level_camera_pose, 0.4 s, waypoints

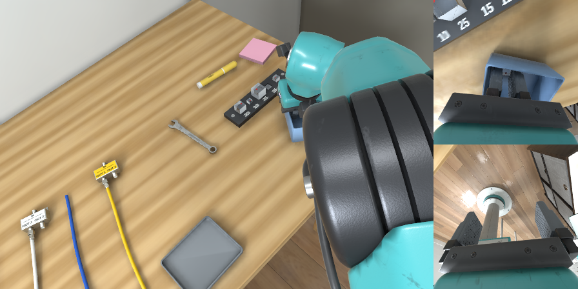R 427 368 331, 0 100 0, 95 0 32, 94. L 101 572 472, -3 97 26, 99 0 13, 14. Camera 596, -12 82 56, 99 15 0
R607592333500600500595500532094 L525643368497597526599500513014

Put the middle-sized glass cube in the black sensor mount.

L528643364497597526599500513008
